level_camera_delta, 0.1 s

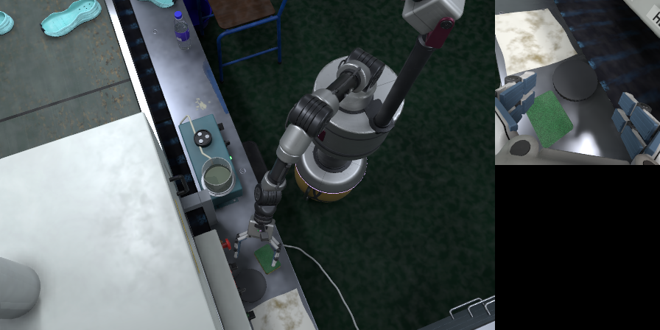R 10 1583 277, -17 68 -72, -97 0 22, 120. Camera 1726, -1 93 37, 100 1 0

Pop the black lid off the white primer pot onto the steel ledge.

done
